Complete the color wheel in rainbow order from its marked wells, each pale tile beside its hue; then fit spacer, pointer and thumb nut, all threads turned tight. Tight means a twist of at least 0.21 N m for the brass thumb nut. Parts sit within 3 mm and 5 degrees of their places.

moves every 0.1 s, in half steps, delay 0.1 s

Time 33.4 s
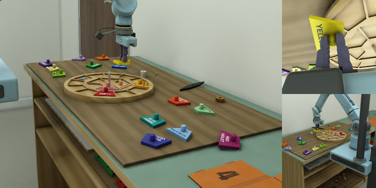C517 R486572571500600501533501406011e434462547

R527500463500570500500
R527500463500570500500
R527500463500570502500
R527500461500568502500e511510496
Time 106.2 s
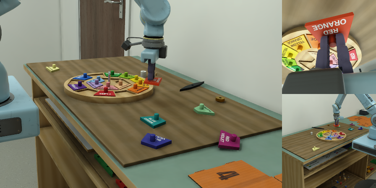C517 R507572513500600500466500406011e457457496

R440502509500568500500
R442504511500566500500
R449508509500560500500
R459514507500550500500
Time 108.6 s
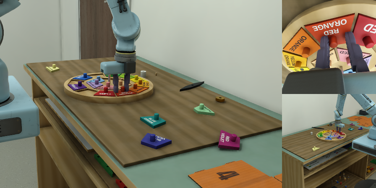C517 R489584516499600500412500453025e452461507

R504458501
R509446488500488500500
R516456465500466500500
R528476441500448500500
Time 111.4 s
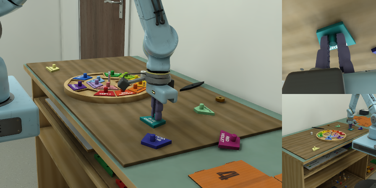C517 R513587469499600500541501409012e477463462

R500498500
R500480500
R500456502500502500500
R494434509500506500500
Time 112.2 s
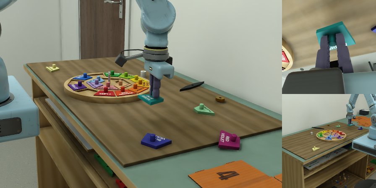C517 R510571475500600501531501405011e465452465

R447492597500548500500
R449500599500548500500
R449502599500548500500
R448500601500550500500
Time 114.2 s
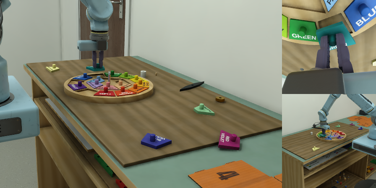C517 R462577563499600500407499464011e421464528

hold
R500512498
R500524498500502500500
R500526500
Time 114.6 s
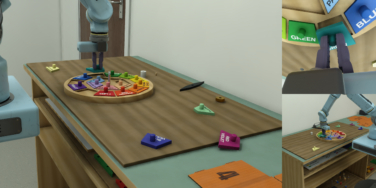C517 R462580562499600500407499464011e422466529

R500520500
R500518500
R500516500
R500510500
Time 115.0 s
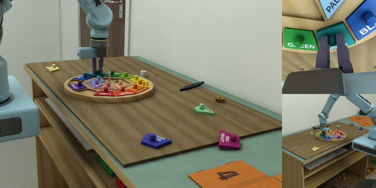C517 R462584562499600500407499465011e423468530

hold
hold
R500502500500500500513
hold
hold
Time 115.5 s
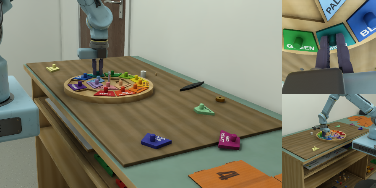C517 R462584562499600500407499464011e424468531

hold
hold
hold
R502484500
R504458501
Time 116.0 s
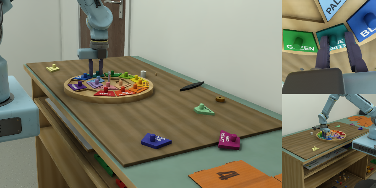C517 R462584562499600500407499464024e423468530

R489446512500496500500
R463456528500490500500
R438474545500486500500
R421488558500482500500
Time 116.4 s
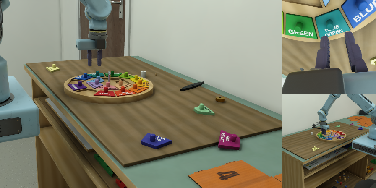C517 R457574566499600500408499460024e416463528

R413496564500480500500
R411500564500480500500
R411500564500480500500
R413500564500480500500
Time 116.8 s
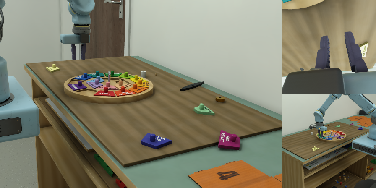C517 R441573578499600500414499449024e407465531

R411500564500480500500
R411502564500480500500
R421510558502482500500
R436524547500486500500
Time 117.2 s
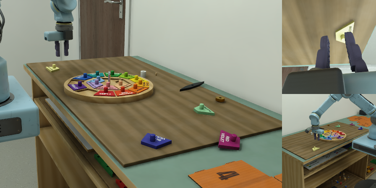C517 R419574593499600500424499435024e394471536

R456532531500490500500
R478534515
R495524505502498500500
R500510502
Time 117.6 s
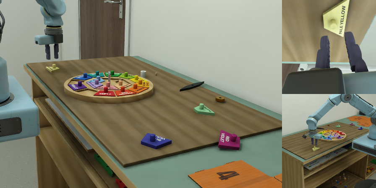C517 R411580599500600499428499430024e391476539

R500502500
hold
hold
R506512493
R509524488
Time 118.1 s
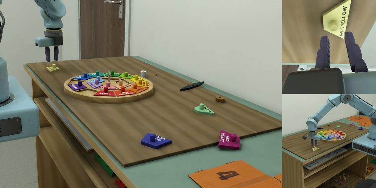C517 R411581599499600500428500430024e392477540

R506528491
R501522496500500500497
R498516498
R498510498500500500476
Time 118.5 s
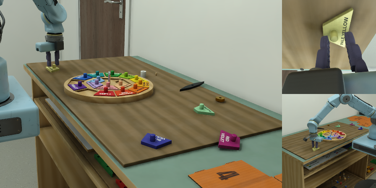C517 R412586597499600500428500430022e392479541

R498506500
R500502500
hold
R500498500
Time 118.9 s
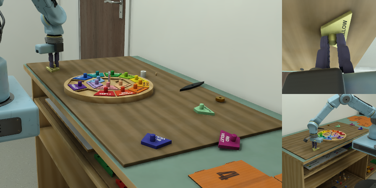C517 R412587597499600500428500430012e392480541

R500480500
R502458498500498500500
R512440491500484500500
R525436481500468500500
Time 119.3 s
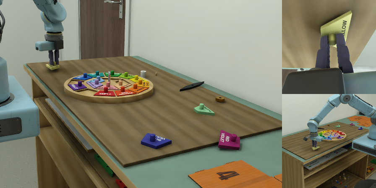C517 R412581597499600500430500429011e393474538

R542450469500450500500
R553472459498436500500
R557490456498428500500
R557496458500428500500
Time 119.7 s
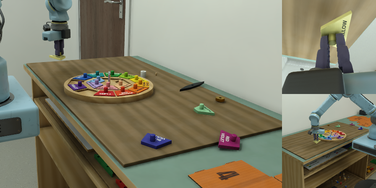C517 R420573591499600500458500409011e401467533

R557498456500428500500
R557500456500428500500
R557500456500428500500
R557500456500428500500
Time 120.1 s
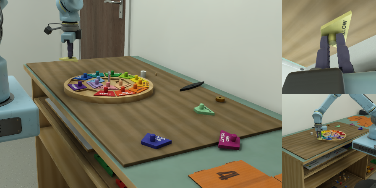C517 R434572580499600500518500402009e418461526

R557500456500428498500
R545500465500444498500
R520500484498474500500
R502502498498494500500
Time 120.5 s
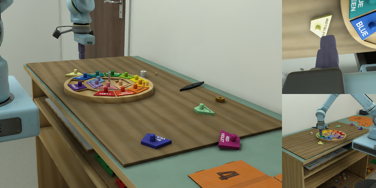C517 R445572573500600501557501418000e427459521

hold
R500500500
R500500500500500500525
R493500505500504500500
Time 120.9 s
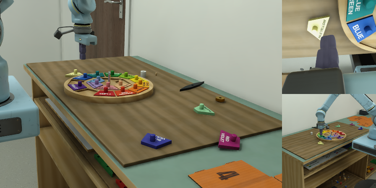C517 R445572572500600500559500420000e427459521

R485500511500510500500
R471500518500518500500
R462504524500524500500
R461518526500526500500
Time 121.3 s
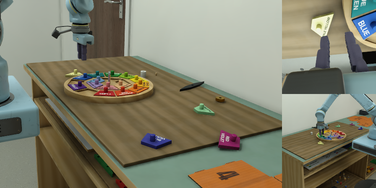C517 R441572575500600500551500414025e423460524

R466534525500524500500
R478540515500516500500
R490536506
R498522502502502500500
